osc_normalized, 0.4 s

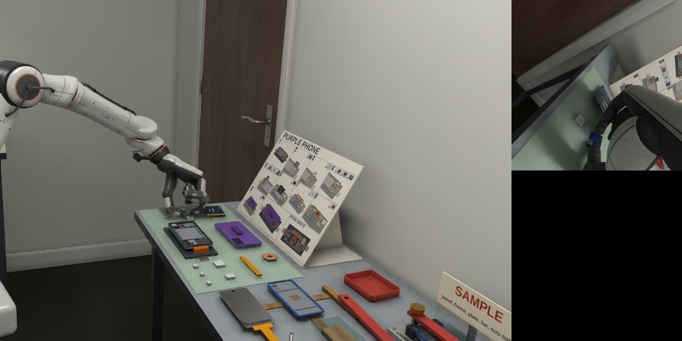R 717 29 788, -12 -43 -90, 98 -20 -3, 10, tips 24 43 155, 25 86 156, 9 62 99, -14 57 89, -30 57 80. Base. Camera -102 -1286 1395, 61 75 -28, 79 -61 8

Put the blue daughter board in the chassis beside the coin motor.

[0.000, 0.002, 0.011, 0.000, 0.000, 0.000, 1.00, 0.000, 0.000, 0.000, 0.000, 0.000, 0.000, 0.000, 0.000, -0.024, 0.001, 0.007, -0.024, -0.005, 0.006, -0.018, 0.000, 0.000, 0.000]
